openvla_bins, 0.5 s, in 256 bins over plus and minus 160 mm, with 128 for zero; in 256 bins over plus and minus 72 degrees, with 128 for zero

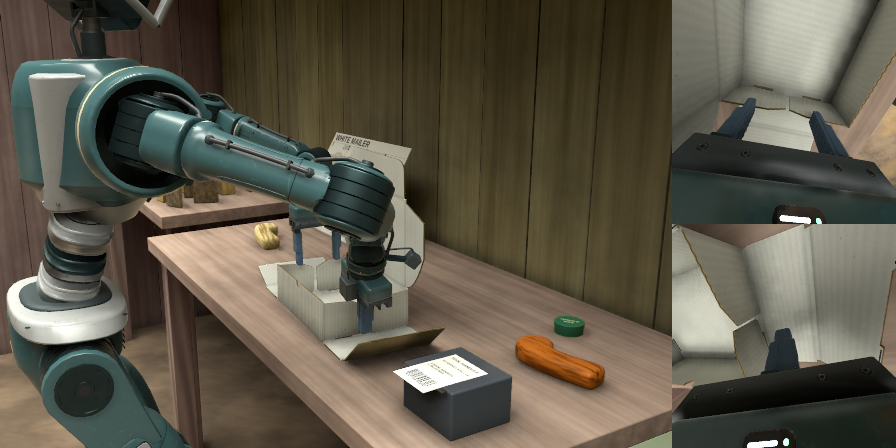R 53 185 1295, 1 86 51, 42 46 -78, 0. L -40 71 1570, 3 97 25, -92 13 -37, 76. Base. Camera 543, -1 -97 -25

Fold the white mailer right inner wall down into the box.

182 110 57 103 129 128 7 128 128 128 128 128 128 177 128 128 128
